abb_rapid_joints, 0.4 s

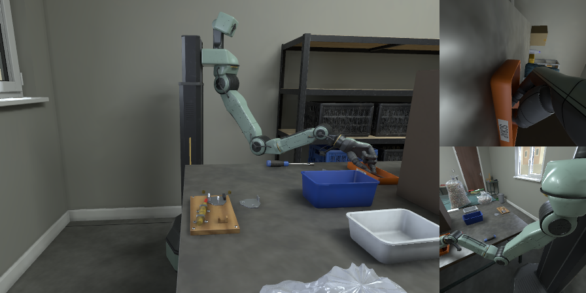R joints 38 31 85 6 -52 -68, 696 -484 20, 21 -77 -60, 97 22 7, 0, tips 19 44 148, 22 68 151, 8 53 77, -13 52 68. Torso joints 415. Base. Camera 50 -1585 361, 0 98 -22, 100 1 1
MoveAbsJ [37.5,31.0,84.7,5.5,-51.6,-68.0], vmax, fine, tool0;
g_MoveTo 0.0;
Set_thumb [19.4,43.6,148.3];
Set_index [21.9,68.0,150.5];
Set_middle [8.3,53.4,76.7];
Set_ring [-13.5,51.6,68.2];
Set_torso [414.6];
Set_base [0.0,0.0,0.0];

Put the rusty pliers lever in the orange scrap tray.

g_MoveTo 3.7;
Set_thumb [19.2,38.5,148.4];
Set_index [20.8,73.0,150.5];
Set_middle [8.3,53.4,76.8];
Set_ring [-13.5,51.6,68.3];
